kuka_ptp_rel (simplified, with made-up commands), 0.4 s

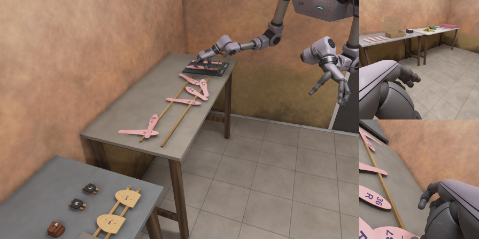R joints -5 13 99 -10 -40 18, 511 -392 913, 31 -20 -93, 93 -11 34, 30, tips 16 15 108, 24 78 109, 5 43 74, -11 40 66, -27 38 59. L joints -18 -4 133 -51 -88 105, 328 399 1053, 58 21 -79, 28 -96 -6, 96, tips 15 12 123, 26 -105 124, 5 -106 125, -16 -106 122, -40 -102 103. Torso joints 639. Base. Camera 1152 1017 1628, -25 -77 -58, -93 37 -9

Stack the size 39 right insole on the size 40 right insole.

R: PTP_REL {A1 7.05, A2 -7.15, A3 -6.49, A4 -2.18, A5 -12.41, A6 6.69}
R: GRIP(30.2)
L: PTP_REL {A1 0.02, A2 -0.07, A3 -0.01, A4 -0.04, A5 0.03, A6 -0.03}
